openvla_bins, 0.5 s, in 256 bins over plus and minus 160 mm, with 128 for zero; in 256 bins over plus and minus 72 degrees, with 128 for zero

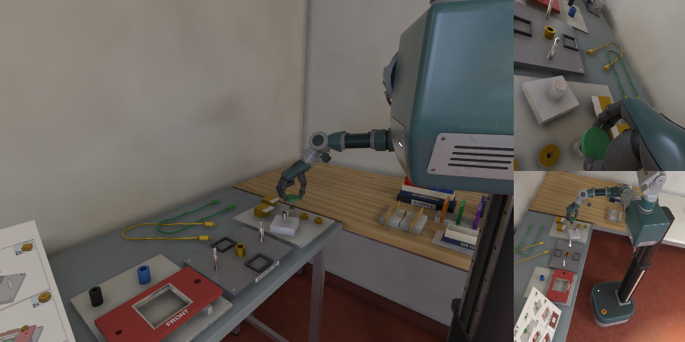R 131 95 1030, 2 95 31, -99 6 -14, 42, tips 15 18 124, 24 74 125, 6 75 125, -10 41 57, -22 41 51. Base. Camera 477, -1 -95 -31

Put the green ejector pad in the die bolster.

78 116 44 128 150 135 72 128 128 128 128 128 128 128 128 128 127 129 127 128 128 128 128 128 128
